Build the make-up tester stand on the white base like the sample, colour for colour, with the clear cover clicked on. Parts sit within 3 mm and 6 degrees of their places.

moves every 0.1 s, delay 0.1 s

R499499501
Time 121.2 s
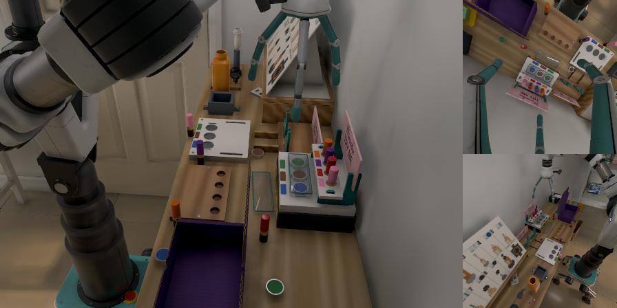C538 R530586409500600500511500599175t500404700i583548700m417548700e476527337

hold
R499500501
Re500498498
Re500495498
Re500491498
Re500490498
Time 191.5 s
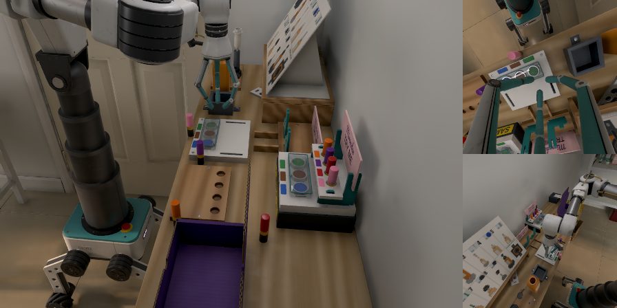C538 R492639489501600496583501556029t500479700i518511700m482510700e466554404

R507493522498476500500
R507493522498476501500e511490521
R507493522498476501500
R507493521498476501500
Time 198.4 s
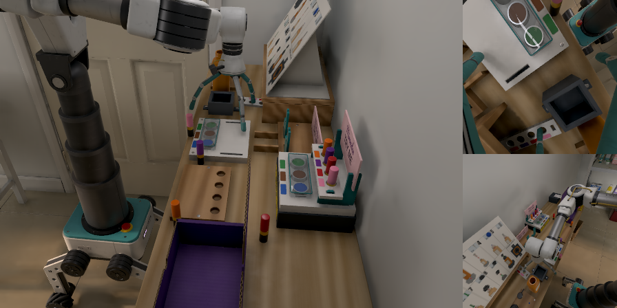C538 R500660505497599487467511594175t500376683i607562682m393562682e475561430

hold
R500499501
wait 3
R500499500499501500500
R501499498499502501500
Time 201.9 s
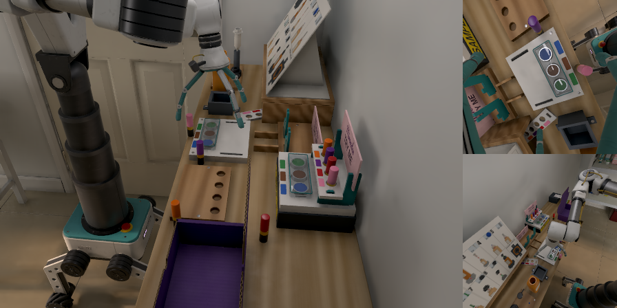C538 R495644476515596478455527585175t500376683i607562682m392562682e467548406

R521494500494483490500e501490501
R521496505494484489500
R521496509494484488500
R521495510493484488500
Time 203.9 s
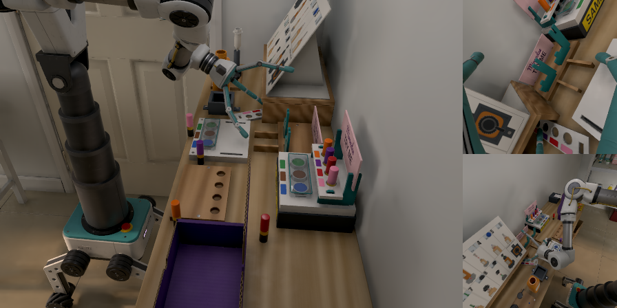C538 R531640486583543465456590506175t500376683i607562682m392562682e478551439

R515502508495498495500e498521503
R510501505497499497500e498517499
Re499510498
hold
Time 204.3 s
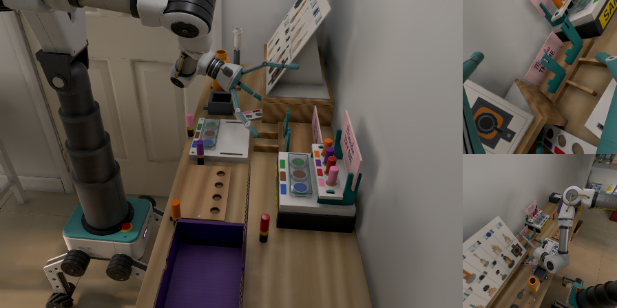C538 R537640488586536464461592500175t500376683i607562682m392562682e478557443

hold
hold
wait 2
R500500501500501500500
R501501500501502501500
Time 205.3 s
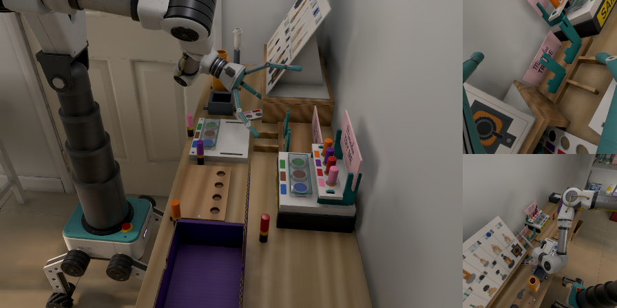C538 R538642488584538461460591504175t500376683i607562682m392562682e478559443

R497507501502505502500
R497505501501504502500
R498503502501503501500
R499501504501502501500
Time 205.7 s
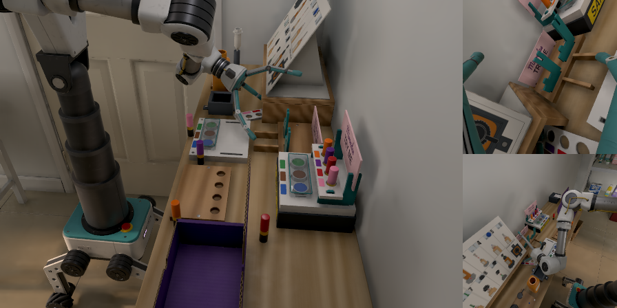C538 R538644488580541457458590508175t500376683i607562682m392562682e478562444

R499501507502502503500
R499500510502503505500
R498500512503504506500
R496500514504506507500
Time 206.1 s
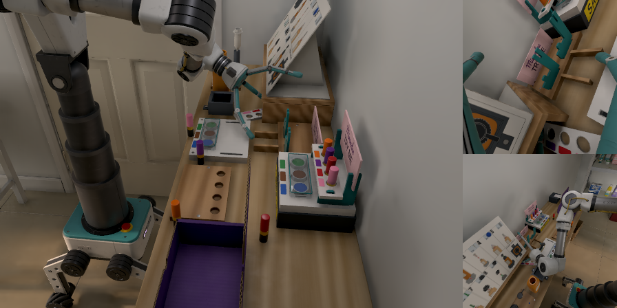C538 R537645490577545456455589512175t500376683i607562682m392562682e478562445

R492500516505508508500
R488500518505509509500
R485501518505511510500
R482502517506512510500
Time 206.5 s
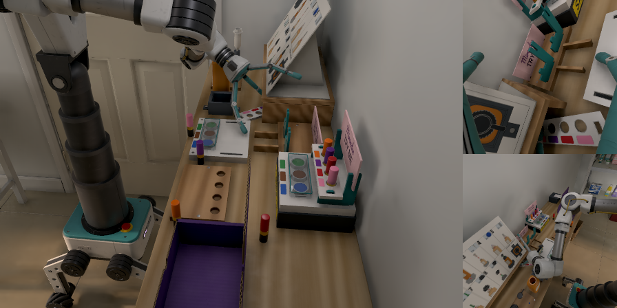C538 R534646494569554452449583521175t500376683i607562682m392562682e478564448

R481501516506513510500
R482500515506513510500
R484499514504513511500
R486498513503512512500e500495518
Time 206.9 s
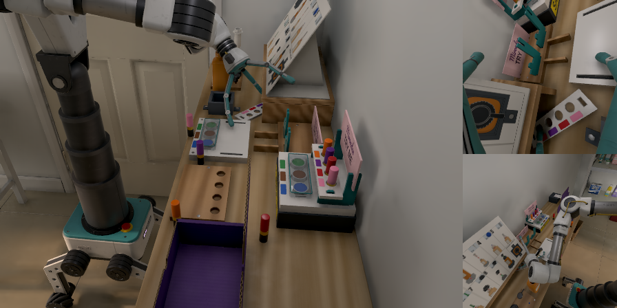C538 R528647499555565447444575534175t500376683i607562682m392562683e477566453

R487497511502512512500e501487520
R486497511503513511500e502480520
R484501508507513509500e502485509
R483505506511513507500e502491497
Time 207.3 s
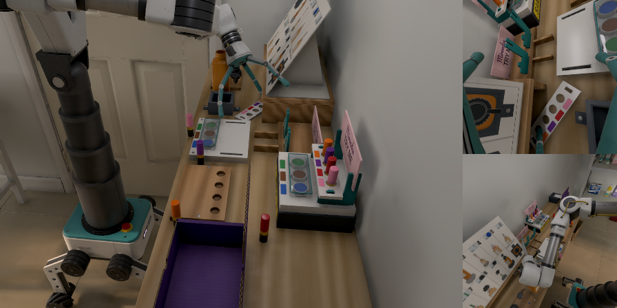C538 R522648502538573443440566545175t500376683i607562682m392562683e477563459

R483507503513513506500
R484507503514512507500
R484506505513512508500
R485505506513512510500
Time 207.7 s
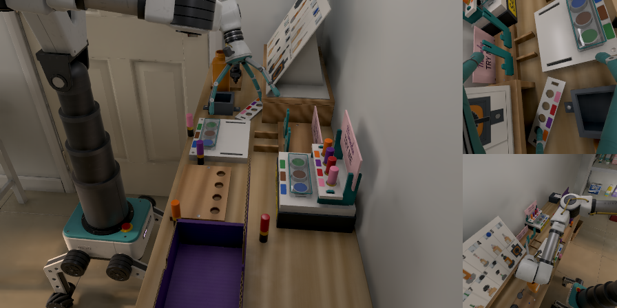C538 R516651504524583450443554562175t500376683i607562682m392562683e478562456

R485504510512512510500
R486503512511513510500
R487505515512513507500
R488508517513512505500
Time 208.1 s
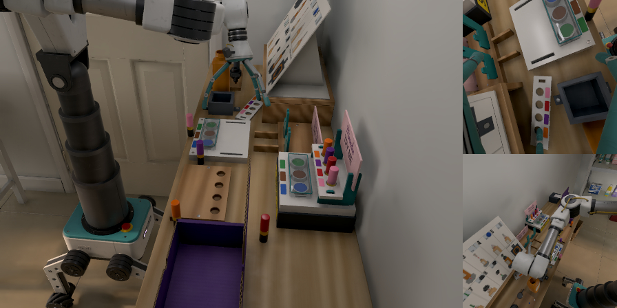C538 R510653507508591459448538576175t500376683i607562682m392562683e477565452

R491509519515510504500
R495509520515507505500
R498508521514505505500
R498507521512503506500
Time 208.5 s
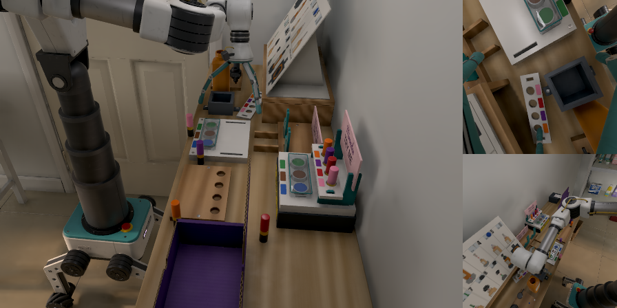C538 R507657514499597474455523587175t500376683i607562682m392562683e476569449

R497505520511501506500
R497504520510500506500
R497503518509498506500
R497503517508497506500
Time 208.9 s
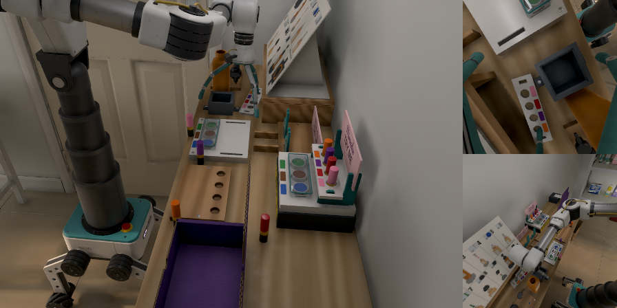C538 R506659521492599487456508589175t500376683i607562682m392562683e475572448

R498501514506497504500
R498501510504498503500
R498500506
hold
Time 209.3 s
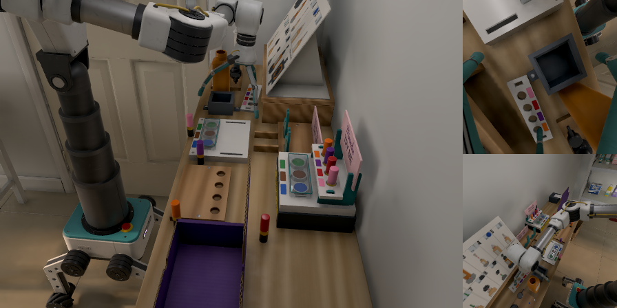C538 R506660526487599493453500588175t500376683i607562682m392562683e475574449

hold
hold
R498499501
R496499500
R495499500
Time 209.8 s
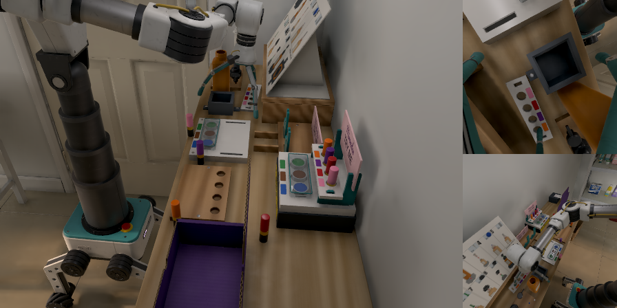C538 R505660526487599493453500588175t500376683i607562682m392562683e475574449

R494499500
R496497500
R498495499
R499491495
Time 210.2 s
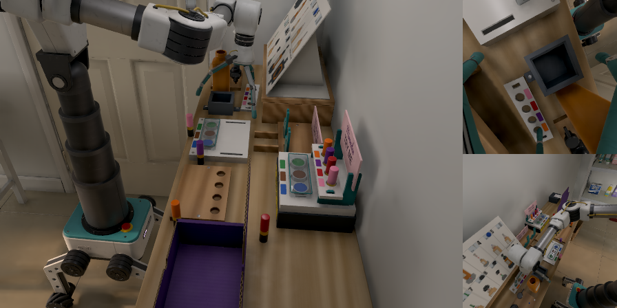C538 R504659526487599493453500588175t500376683i607562682m392562682e475575448

R498488490499502499500e502491488
R494488480497504497500
R490491472496507495500
R486494466495508494500
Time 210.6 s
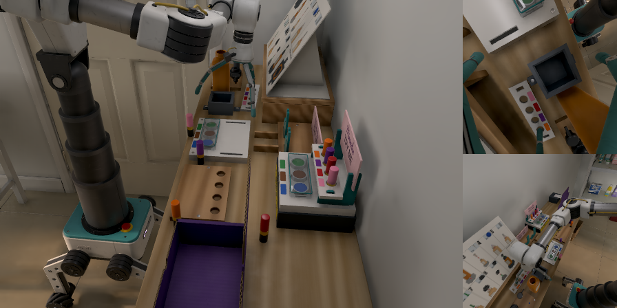C538 R503656522489599492455502589175t500376683i607562682m392562682e475572445

R484498464496509494500
R484501463496508495500
R486505464496507496500
R490508473497505497500
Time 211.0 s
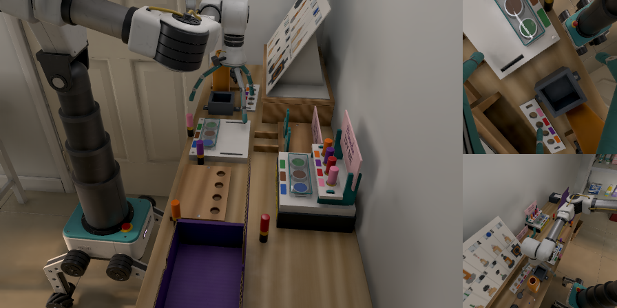C538 R499656509495599488464509593175t500376683i607562682m392562682e474572433

R494509485
R497508495
R500506499
R502503500
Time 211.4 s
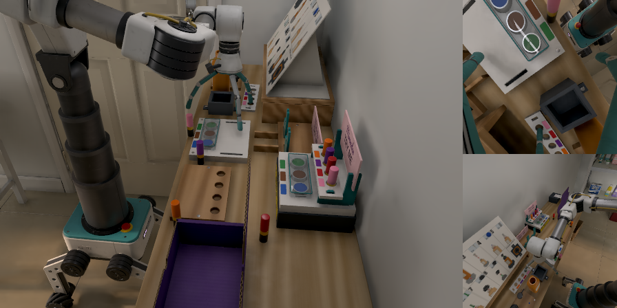C538 R497659504496599487468511594175t500376683i607562682m392562682e472573427

R504501500
R506500500
R507499500
R507499501
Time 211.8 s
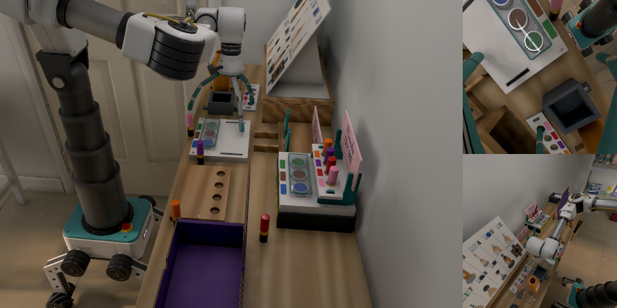C538 R499660503496599487467511594175t500376683i607562682m392562682e472573427

R506497501
R503491501
R499485501
R497486501
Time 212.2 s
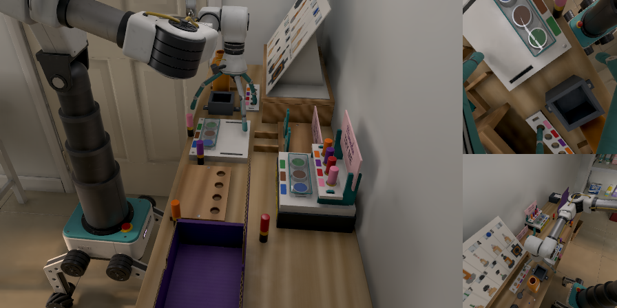C538 R501658503496599487468511594175t500376683i607562682m392562682e472573428

hold
R499496501
hold
hold
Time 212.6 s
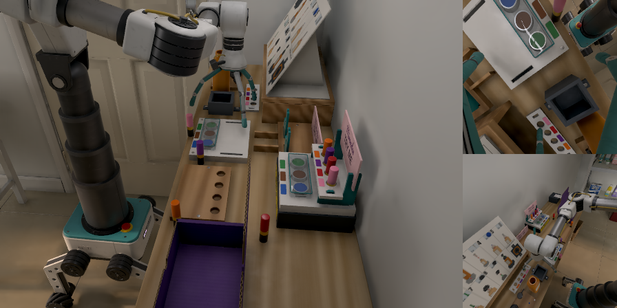C538 R500656503496599487468511594175t500376683i607562682m392562682e472571427

hold
R497486498500504499500e501491494
R495473493500508499500t500503501i497498501m503498501
R492465485500514498500t500510504i492495505m508495504
R488466477500518498500t500513507i489493508m510494507
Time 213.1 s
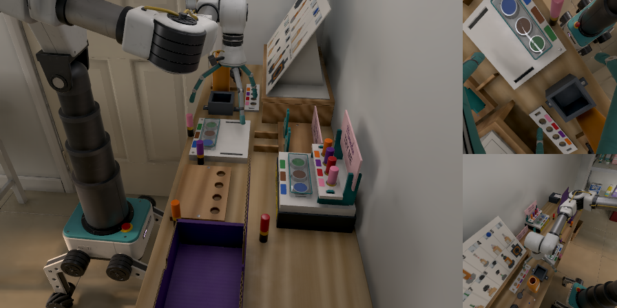C538 R500651502496599487473512595175t500378684i605561683m395561683e473569426

R485473471501521497500t500512508i490494509m510495508
R484479468501522497500t500512509i490494509m511494509
R483485466501523497500t500511508i490494508m511494509
R483489466500524498500t500512506i488493506m511494507
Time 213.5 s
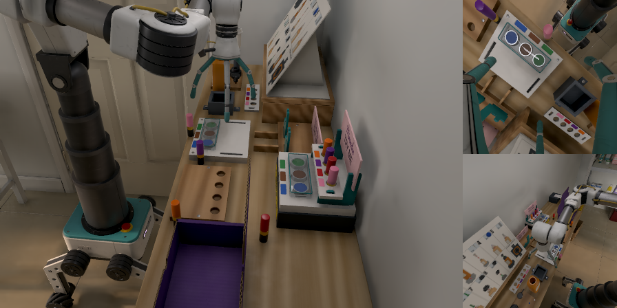C538 R495642492497599489496511599175t500395695i592553695m408553694e470566415

R484492466500524498500t500513503i488493503m511493504
R485493466500524498500t500512501i490494502m511493502
R489492465500523497500t500511500i491495500m509494500
R493491465501523497500t500512500i490494500m510494500
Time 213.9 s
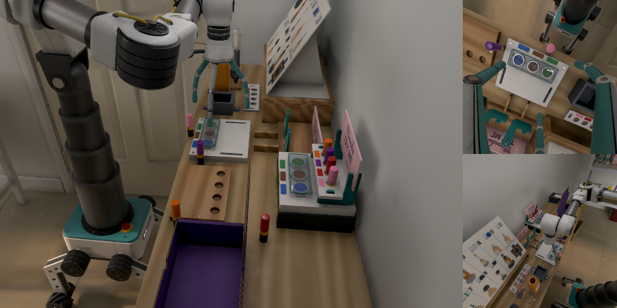C538 R490640481497600491523510597164t500412699i577544699m423544700e463565403

R500490465501523498500t500512500i490494500m510494500e478492468
R508489467501524498500t500512500i489494500m511494500
R516488471501524498500t500512500i489494500m511494500
R523488475500524498500t500512500i489494500m511494500
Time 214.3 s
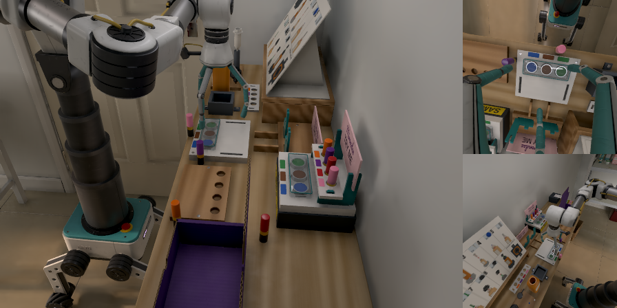C538 R491637469498600493548508587131t500429699i562536699m437536699e456563392

R528488479500523498500t500512500i489494500m511494500
R532488483501523498500t500512500i489494500m511494500
R534489487501523498500t500512500i489494500m511494500
R535489490501524498500t500512500i489494500m511494500
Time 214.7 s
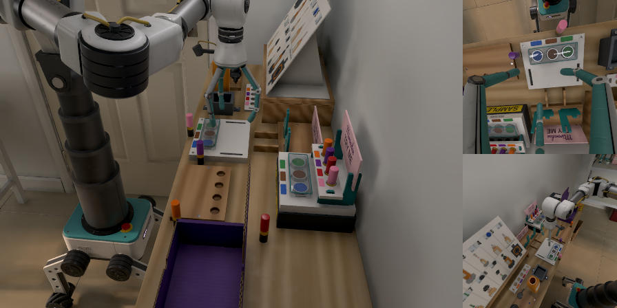C538 R499633463498600494568506573102t500444699i550529699m450529699e454561389

R536489493501524498500t500512500i490494500m511494500
R536490494501524498500t500512500i490494500m510494500
R536490495501523498500t500512500i490494500m510494500
R536490495501523498500t500512500i490494500m510494500
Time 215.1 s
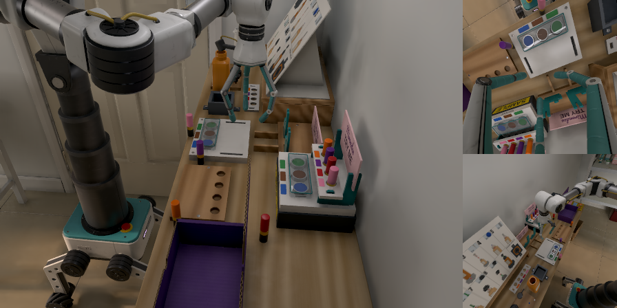C538 R512630459498600496587504549066t500462699i534520699m465520699e456560391

R537490496501523498500t500512500i490494500m510494500e511495513
R537490496501524498500t500511500i490494500m510494500e511493513
R537490497501524498500t500505500i491495500m509495500
R536492496501523499500t500503500i496498500m504498500
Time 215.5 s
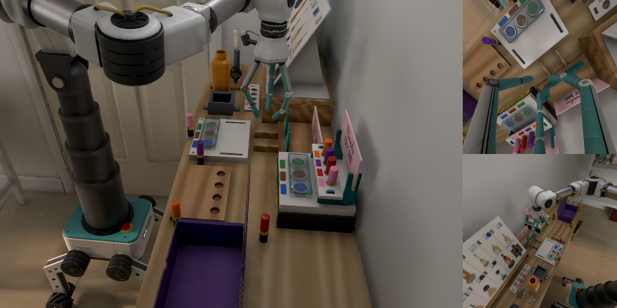C538 R525627458499600498597502525035t500478700i521513699m478513699e459559395

R534497496501522499500t500505499i496497499m505497499
R532503496501521499500t500517495i482489493m519489493
R525511498501517499500t500505499i493496498m507496498
R516516499500513499500t500493502i505503502m494503502
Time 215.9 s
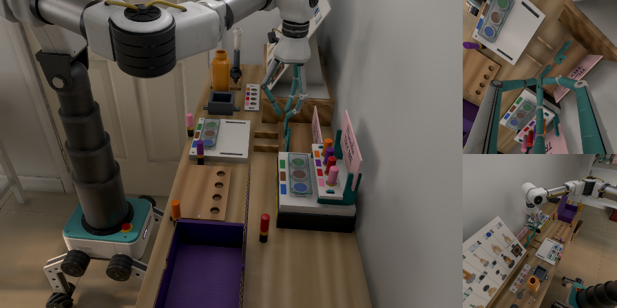C538 R536627456499600499600501500005t500490696i508504695m493504695e463558401

R508513500
Rt500495501
R500501501500501499500
hold
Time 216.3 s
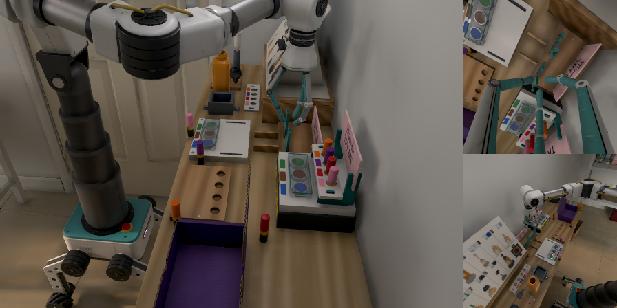C538 R540631456499600500600501491027t500480699i517510699m482510699e465560403

R499499501
hold
R499504500
R498513500
R498526500
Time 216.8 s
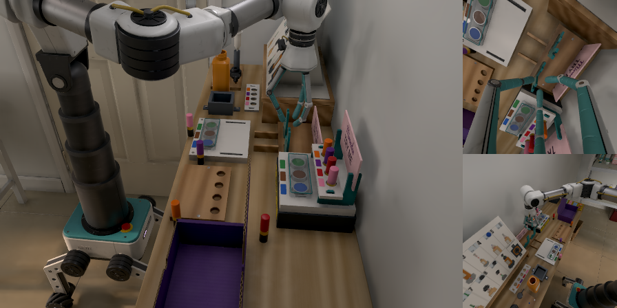C538 R540631456500600500600500491027t500480699i517510699m482510699e464561403

R499539500
R499544501e498519504
R499540501
R499532501
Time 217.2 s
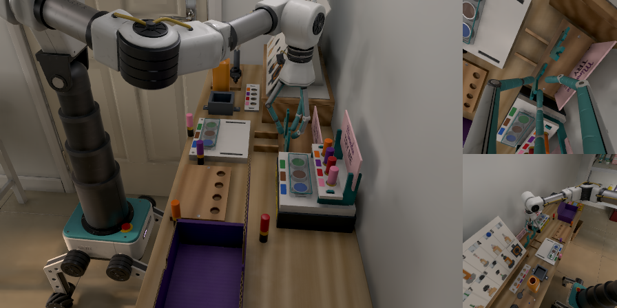C538 R540642455499600500600501491027t500480699i517510699m482510699e464566404

R499524502
R499517501t500504500i497498500m504498500
R499509501
Rt500504500i497498500
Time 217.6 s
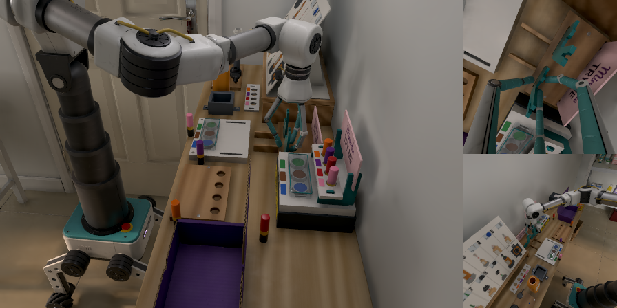C538 R540651455499600500600501491027t500480699i517510699m482510699e463570405

R499501501t500504500i497498500m504498500
Rt500504500i497498500
Rt500504500i497498500m504498500
Rt500504500i497498500m504498500
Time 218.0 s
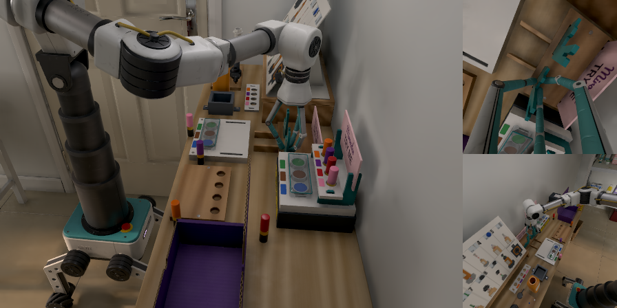C538 R540653455500600500600500491014t500487699i512507699m488507699e463571405

Rt500504500i497498500
Rt500499500i496498500m504498500
Rt500499500i501501500m504497500
R499497501m504497500
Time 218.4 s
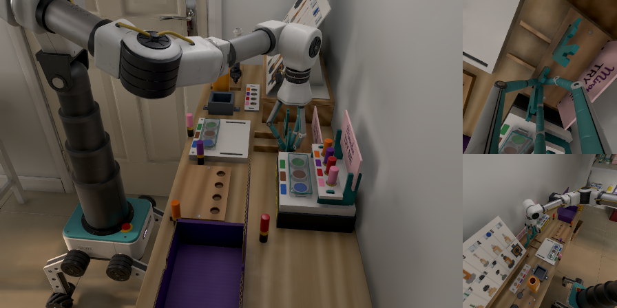C538 R540653455500600500600500491009t500489700i510506699m491506699e463571405

R498488501m504497500
R497477501500498500500t500505498i494496498m506496497
R493470500500491500500t500516494i481489492m517489491
R488470500500484500500t500525489i471483485m527483484
